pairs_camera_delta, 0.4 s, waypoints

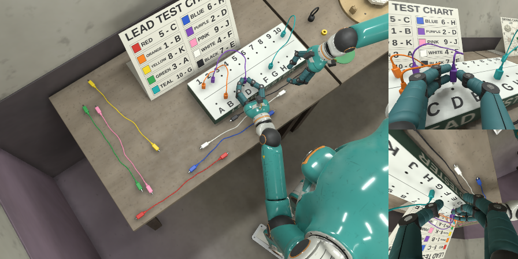R 343 -199 1344, -49 30 82, 5 95 -32, 36, tips 0 -27 146, 12 26 147, -12 26 147. L 186 -171 1386, -30 -86 40, 95 -28 12, 9, tips 0 14 145, 12 -12 146, -12 -12 146. Base. Camera 1351, 0 -32 -95

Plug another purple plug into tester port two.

R: position x=+0 y=+0 z=+0 rotation rx=+0.0 ry=+0.3 rz=-0.6 grip=-1 thumb thumb_x=+0 thumb_y=+1 thumb_z=+0 index index_x=+0 index_y=+0 index_z=+0 middle middle_x=+0 middle_y=+0 middle_z=+0 | L: position x=+0 y=+2 z=+5 rotation rx=-0.1 ry=-0.1 rz=-0.1 grip=-9 thumb thumb_x=+0 thumb_y=-9 thumb_z=-4 index index_x=+0 index_y=+10 index_z=-4 middle middle_x=+0 middle_y=+6 middle_z=-2 | base forward=+0 left=+1 turn_left=+0.0
